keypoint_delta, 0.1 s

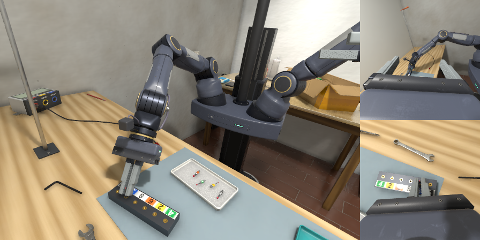R -106 360 327, -19 76 -62, -96 -1 28, 6. L 338 16 421, -95 7 30, 30 32 90, 110. Camera 405, 3 45 89, 100 -7 0

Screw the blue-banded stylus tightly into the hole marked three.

R523500489449500516464500526 L500500500501500500501500500
